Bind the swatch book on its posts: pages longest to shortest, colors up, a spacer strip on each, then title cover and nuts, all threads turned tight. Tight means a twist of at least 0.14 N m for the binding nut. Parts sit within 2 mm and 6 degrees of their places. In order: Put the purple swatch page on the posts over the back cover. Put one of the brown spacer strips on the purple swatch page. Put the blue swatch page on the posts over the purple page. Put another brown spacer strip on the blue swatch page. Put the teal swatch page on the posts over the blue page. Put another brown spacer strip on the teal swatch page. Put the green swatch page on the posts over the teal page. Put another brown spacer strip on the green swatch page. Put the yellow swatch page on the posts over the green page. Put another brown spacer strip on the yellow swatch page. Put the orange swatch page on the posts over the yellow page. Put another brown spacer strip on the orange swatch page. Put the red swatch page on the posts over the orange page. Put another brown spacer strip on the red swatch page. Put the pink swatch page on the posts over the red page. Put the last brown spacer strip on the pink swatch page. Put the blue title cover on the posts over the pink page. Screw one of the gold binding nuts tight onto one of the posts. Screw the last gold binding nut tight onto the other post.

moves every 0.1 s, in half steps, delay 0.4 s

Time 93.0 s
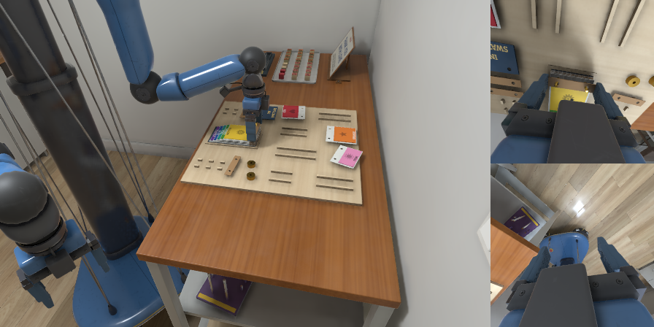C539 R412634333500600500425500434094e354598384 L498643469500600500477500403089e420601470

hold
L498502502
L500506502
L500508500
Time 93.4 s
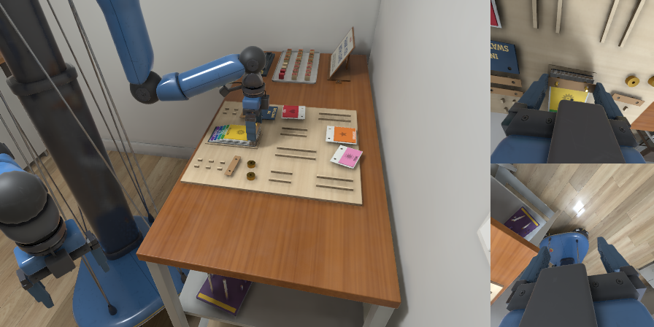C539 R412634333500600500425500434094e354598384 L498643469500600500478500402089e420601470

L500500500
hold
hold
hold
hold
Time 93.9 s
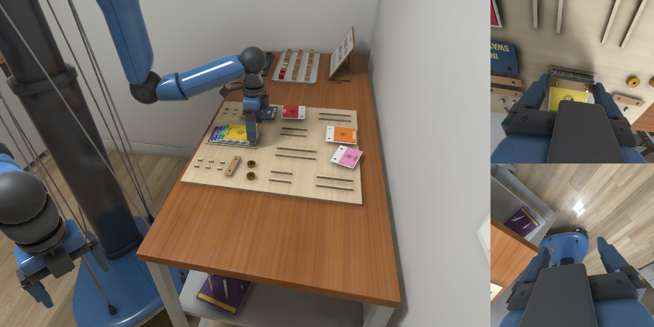C539 R411634333500600500425500434094e354598384 L498643469500600500478500402089e420601470

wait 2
L500498500
L500496500502502500500
hold
L498500498500500500500
L498504500
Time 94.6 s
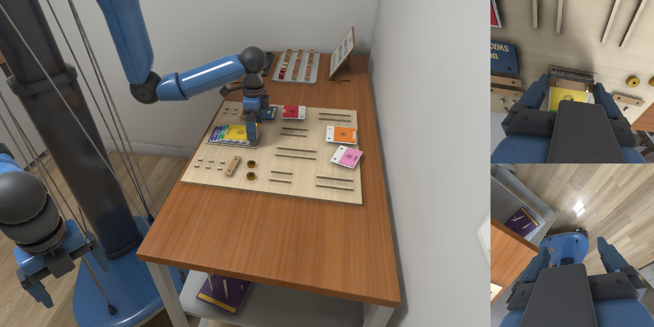C539 R411634333500600500425500434094e354598384 L498643469500600500478500402089e420601470

L500506500
L500508500
L500512500
L500500500
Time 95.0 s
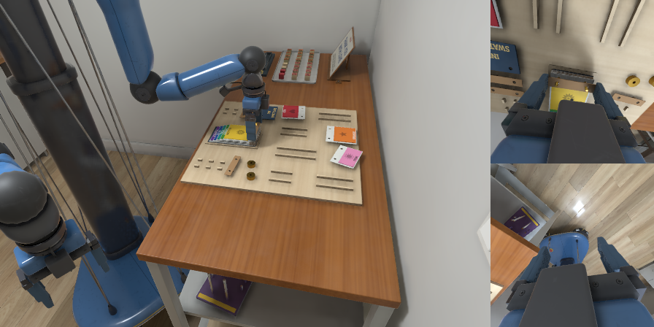C539 R412634333500600500425500434094e354598384 L498643469500600500478500403089e419601470

hold
hold
hold
hold
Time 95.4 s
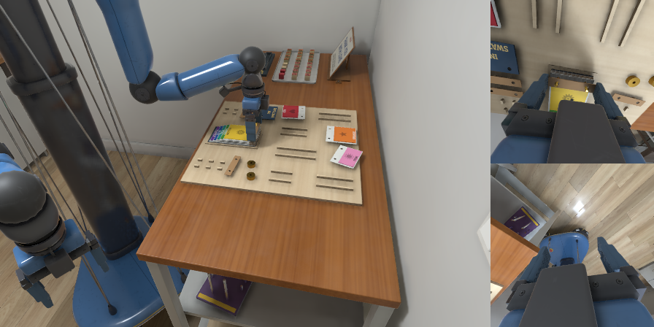C539 R411634333500600500425500434094e354598384 L498643469501600500478500403089e419601470

hold
L500496500
L500492500
hold
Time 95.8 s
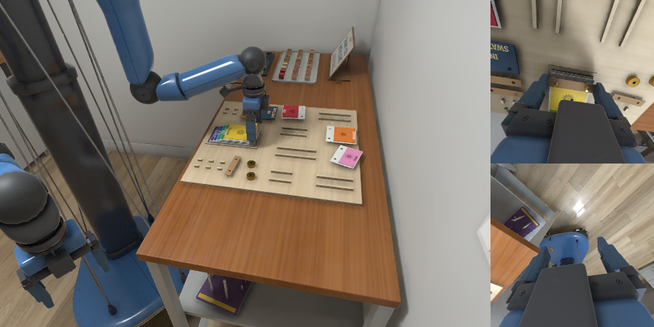C539 R411634333500600500425500434094e354598384 L498643469500600500478500403089e420601470

hold
hold
L500498500
L500496502
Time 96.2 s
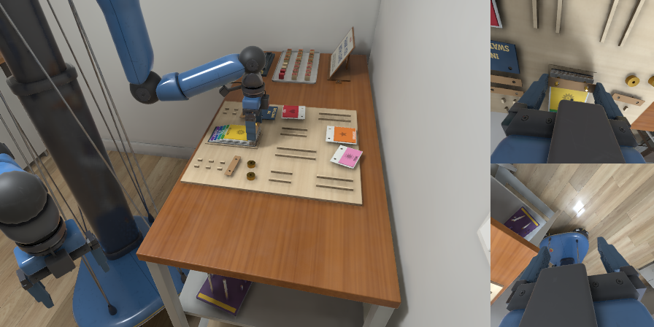C539 R412634333500600500425500434094e354598384 L498642469500600500478500403089e420601470

L500496502
hold
L500502500
L500506500
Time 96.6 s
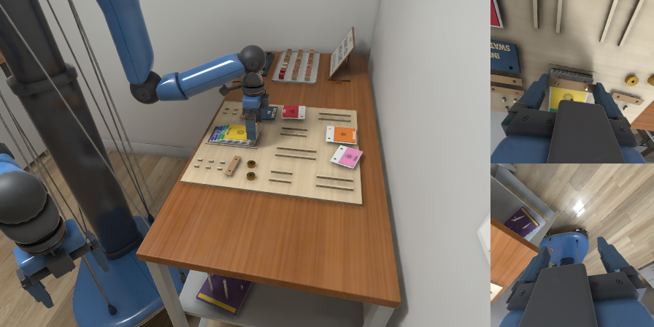C539 R411634333500600500425500434094e354598384 L498642469500600500478500403089e420601470

L498508500
L498508500
L500510500
L500500500
hold
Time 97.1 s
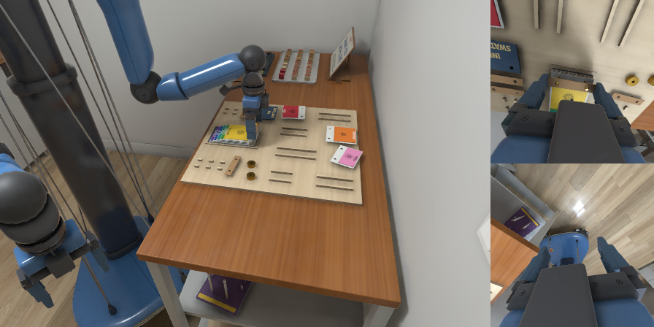C539 R411634333500600500425500434094e354598384 L498642469500600500478500403089e420601470

hold
hold
hold
hold
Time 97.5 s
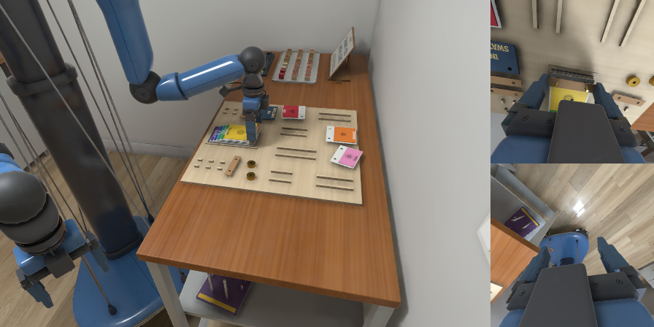C539 R411634333500600500425500434094e354598384 L498643469500600500478500403089e419601470

L500498500
L500496500498500500500
L500492500
hold
hold
